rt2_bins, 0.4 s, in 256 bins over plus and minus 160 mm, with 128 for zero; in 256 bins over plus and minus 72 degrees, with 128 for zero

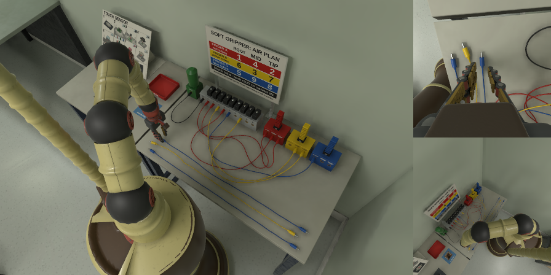R 280 467 905, 1 1 -100, 96 28 1, 27. Base. Camera 109 -364 2135, 24 47 -85, 81 -57 -9

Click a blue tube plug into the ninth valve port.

0 128 128 100 128 129 131 202 128 128 128
